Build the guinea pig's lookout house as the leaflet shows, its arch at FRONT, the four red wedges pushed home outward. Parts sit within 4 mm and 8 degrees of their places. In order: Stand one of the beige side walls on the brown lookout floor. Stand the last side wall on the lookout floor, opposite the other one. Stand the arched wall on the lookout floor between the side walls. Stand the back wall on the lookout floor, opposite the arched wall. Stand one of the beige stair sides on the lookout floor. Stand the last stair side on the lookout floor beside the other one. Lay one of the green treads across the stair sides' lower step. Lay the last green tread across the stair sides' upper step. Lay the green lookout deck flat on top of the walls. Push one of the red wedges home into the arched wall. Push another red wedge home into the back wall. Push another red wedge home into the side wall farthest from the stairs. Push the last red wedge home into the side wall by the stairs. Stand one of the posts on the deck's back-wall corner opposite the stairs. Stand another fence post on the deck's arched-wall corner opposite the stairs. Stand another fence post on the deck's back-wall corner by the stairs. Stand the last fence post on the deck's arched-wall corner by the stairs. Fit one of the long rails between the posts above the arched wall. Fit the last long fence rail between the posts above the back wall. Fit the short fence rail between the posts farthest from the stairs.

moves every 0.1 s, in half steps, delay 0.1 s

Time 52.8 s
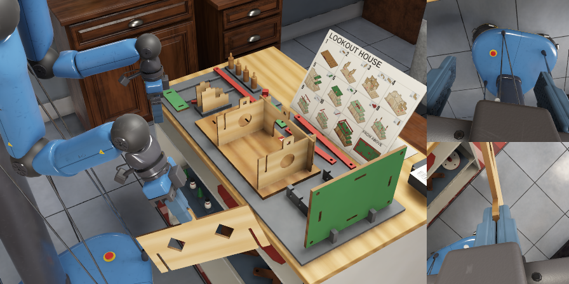C540 R479701426540590484489488401006e388684461 L446732564500600500517500402094e368684566

B500509454
B500507464
B499505474
B499502486
hold
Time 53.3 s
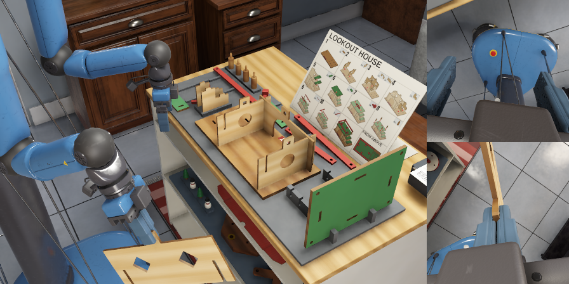C540 R461701411537590477471488405006e379684463 L454732553500600500499500400094e377684569

hold
hold
hold
hold
hold
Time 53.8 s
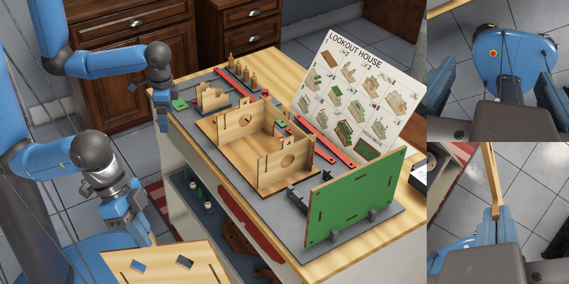C540 R460701410537590477470488405006e378684463 L454732552500600500498500400094e377684569

hold
hold
R507498515501502498500
R515494535504504498500
R527490563508508496500
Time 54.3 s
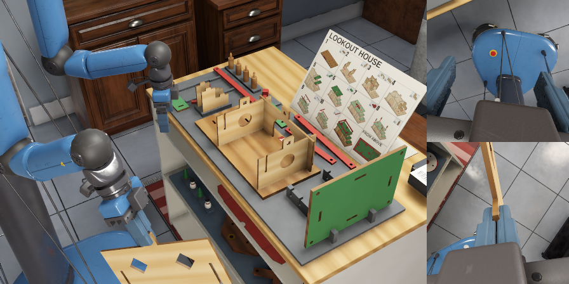C540 R460701411537590477470488405006e378684463 L454732552500600500498500400094e377684569

R537488584511510495500
R541488596513512495500
R541488599513512495500
R544488598513512495500
R546488599515512493500
